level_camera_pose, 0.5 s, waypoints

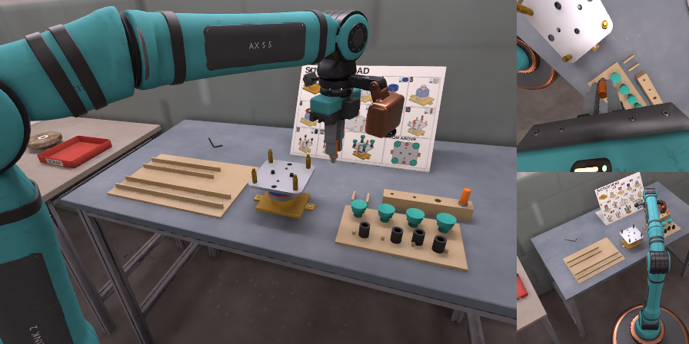R 140 309 609, 0 100 0, 73 0 68, 14. Camera 1315, -4 51 86, 100 8 0
R535577402500600500573500568014

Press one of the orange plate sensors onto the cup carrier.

R503577404500600500573500568000
